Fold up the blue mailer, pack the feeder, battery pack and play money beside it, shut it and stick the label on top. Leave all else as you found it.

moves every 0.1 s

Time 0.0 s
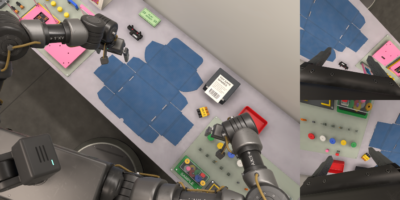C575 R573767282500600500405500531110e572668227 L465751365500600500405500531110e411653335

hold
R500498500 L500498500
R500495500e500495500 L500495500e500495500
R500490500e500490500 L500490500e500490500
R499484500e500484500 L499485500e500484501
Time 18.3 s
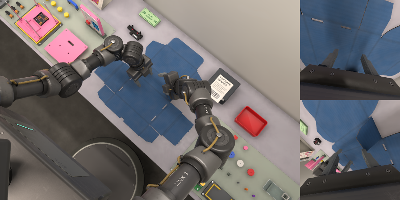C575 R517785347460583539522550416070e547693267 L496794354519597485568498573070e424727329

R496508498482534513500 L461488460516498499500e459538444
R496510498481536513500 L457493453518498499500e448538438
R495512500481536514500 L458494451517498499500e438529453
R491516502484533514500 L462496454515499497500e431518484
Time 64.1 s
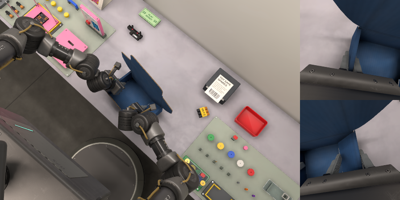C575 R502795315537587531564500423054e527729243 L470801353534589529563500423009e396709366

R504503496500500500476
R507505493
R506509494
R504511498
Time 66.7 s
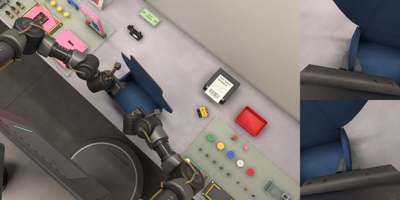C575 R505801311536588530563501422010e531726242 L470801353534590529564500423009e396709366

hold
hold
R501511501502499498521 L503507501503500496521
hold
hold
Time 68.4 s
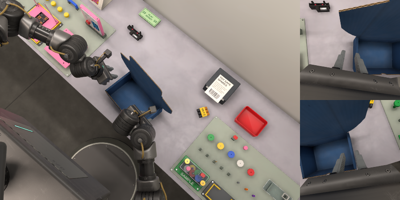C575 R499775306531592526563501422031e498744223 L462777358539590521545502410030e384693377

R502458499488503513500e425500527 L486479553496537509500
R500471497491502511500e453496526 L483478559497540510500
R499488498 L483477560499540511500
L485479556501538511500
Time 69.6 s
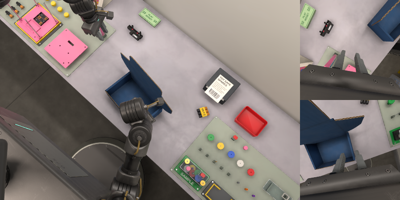C575 R499763306518597514560501420031e478743232 L453763395521597491461500408030e386668386

Re516501496
L500500500
Re508500498
hold
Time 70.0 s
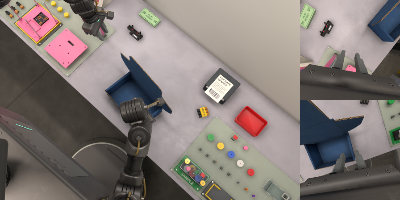C575 R499763306518597514560500420031e483744230 L453763395521597491461500408030e386668386

hold
hold
B501500498
B504500488
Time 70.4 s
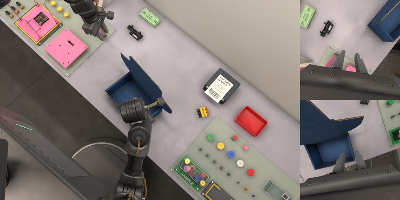C575 R500763306518597514560500420031e483744230 L454763395521597491461500408030e386668386

B510500471
L503501500 B515499453
R504501500 B520499441
L505501500 B522499435
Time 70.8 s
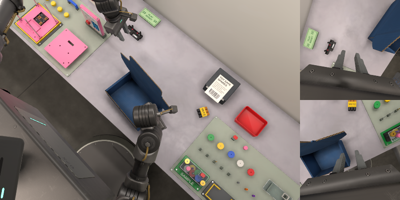C575 R513763299520597512548500413031e486744227 L480763394520597488448500414030e408668393

B523499434
R499500499 B521499437
B517499449
B512499465
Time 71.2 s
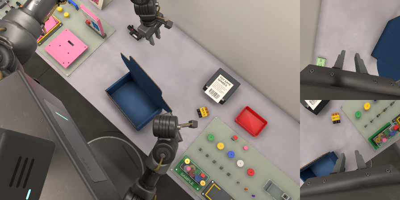C575 R528763289521597508533501406031e488744222 L512763387517597485435500424030e442668399

L498499500 B506500483
L497499501
R497499501 L496499501
hold
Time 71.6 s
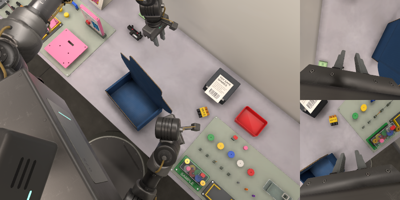C575 R529763288522597508531500405031e489744221 L514763387517597485433500425030e447668400

hold
hold
hold
hold
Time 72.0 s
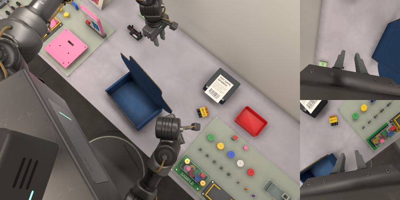C575 R529763288522597508531501405031e489744221 L514763387517597485434500425030e447668400

hold
L489505510500500500526
L478511522
L467518534
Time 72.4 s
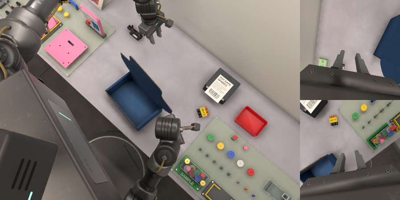C575 R529763287522597508531501405031e489744221 L509766392517597485434500425041e444669401

L460521541
L456523544
L455523545
L456522544
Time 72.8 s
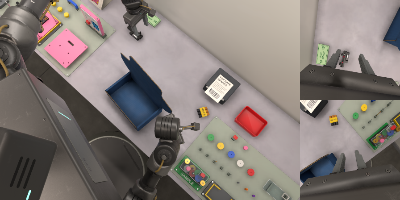C575 R529763288522597508531500405031e489744221 L491775410517597485433500425056e433672404

L459523542
L471527530
L482530517
L494521506
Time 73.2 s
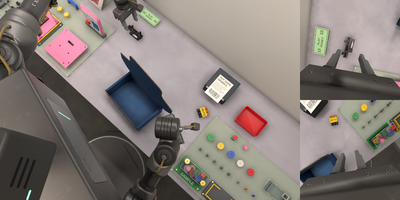C575 R529763288522597508531500405031e489744221 L481786421517597485433500425056e430677403

hold
hold
hold
hold
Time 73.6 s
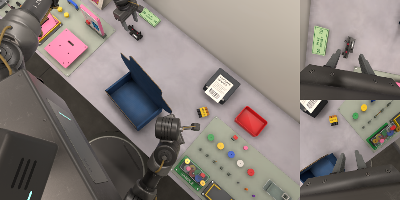C575 R529763288522597508531501405031e489744221 L481786421517597485434500425056e430679402

hold
hold
L500499499
L500498498
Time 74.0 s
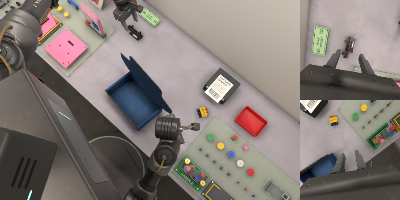C575 R529763288522597508531500405031e489744221 L481786421517597485434500425056e430679402

hold
hold
hold
L502521501
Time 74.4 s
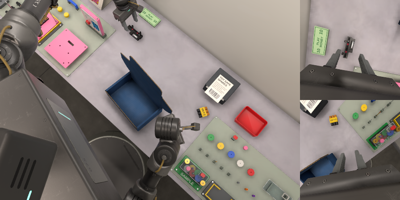C575 R529763288522597508531500405031e489744221 L481786421517597485434500425056e430678402

L504541501
L504548499500501500500
L504538498
L502522498
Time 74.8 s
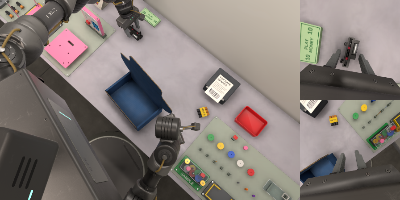C575 R529763288522597508531500405031e489744221 L483803421517597484433499426056e440691395

hold
hold
hold
hold
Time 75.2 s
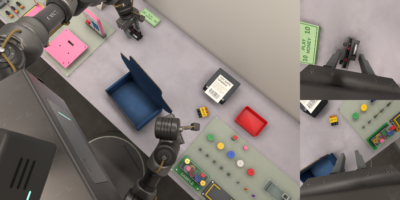C575 R529763288522597508531501405031e489744221 L482804421517597485433500426056e441693393

L501500500500500500473
hold
hold
hold
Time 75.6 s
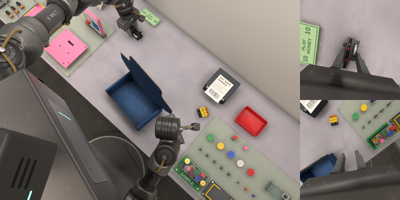C575 R529763288522597508531501405031e489744221 L483804421517597485433500426034e441693393

hold
hold
L499491501
L497474502500500500494
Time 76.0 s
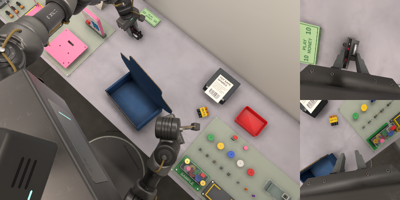C575 R529763288522597508531501405031e489744221 L482802421517597485433500426034e440692394

L493456500500498500500
L488444493500495500500
L481450477499485500500
L475466458499472500500e431480511
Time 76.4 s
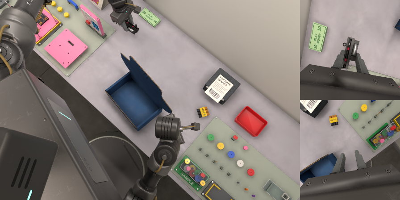C575 R529763288522597508531500405031e489744221 L477783416519597488444500417034e423677404

L470483443500462500500e433494502
L468490437500459500500
L469493435499459499500
L470495434499459499500
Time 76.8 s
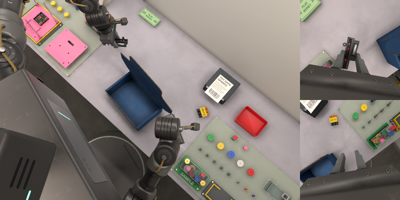C575 R529763288522597508531500405031e489744221 L464779391523597500497501400034e400675404

L473496436499460500500
L478496437499460500500
L490497441499463500500
L510498447500470501500
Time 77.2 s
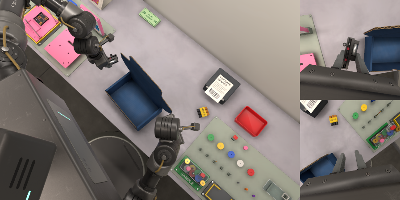C575 R529763288522597508531500405031e489744221 L456777367520597511548499412034e399681402

L527498454500477501500e585529493
L540497453500485501500e610518487
L545498450e625502475
L544508451e614499465
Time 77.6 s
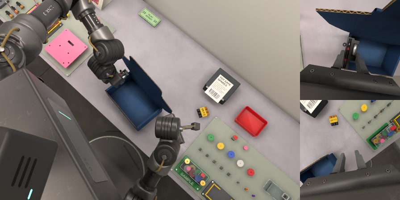C575 R529763288522597508531500405031e489744221 L471777347518597513562499422034e438689396

L538523457e579511460
L524541471501500500500e527530470
L510555486
L500554499
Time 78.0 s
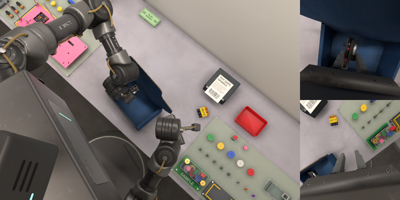C575 R529763287522597508531501405031e489744221 L480794336517597515563501422034e456698383

L499544503
L500525502
L501510501
hold
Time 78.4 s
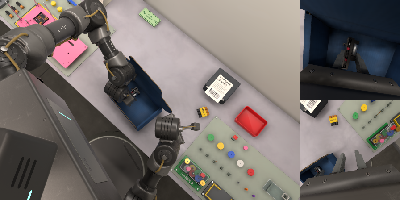C575 R529763288522597508531501405031e489744221 L480803337518597514562500422034e450705382

hold
hold
hold
L500500500500500500514
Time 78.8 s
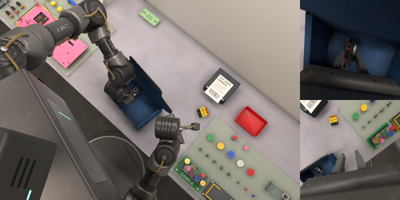C575 R529763288522597508531500405031e489744221 L479803337518597514562500422034e450704382

hold
hold
hold
hold
